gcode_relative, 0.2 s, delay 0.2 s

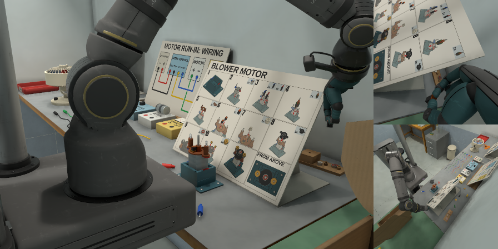R 487 -138 189, -9 -10 -99, 73 67 -14, 0, tips 15 29 90, 16 45 91, 6 38 53. Base. Camera -152 -526 411, 55 77 -30, 81 -58 -1

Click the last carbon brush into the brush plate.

G91 G1 X-26.8 Y31.3 Z-10.2 A1.5 B-0.7 C4.7 S0.1
